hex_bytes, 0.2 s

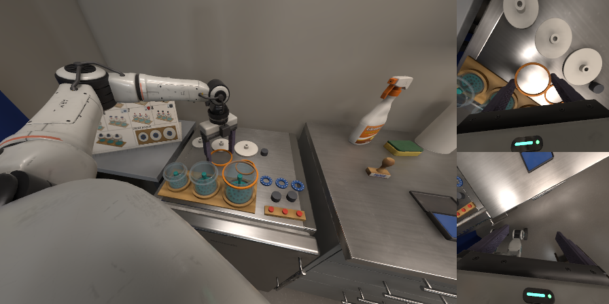R 442 234 -25, 0 100 0, 69 0 -72, 128. L -32 429 455, 0 100 0, 80 0 59, 97. Base. Head 40 42. Camera 479, 0 67 74, 100 0 0

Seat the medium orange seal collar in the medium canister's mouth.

8008008008008008000007F87FD5E78008008004E3800800800800800
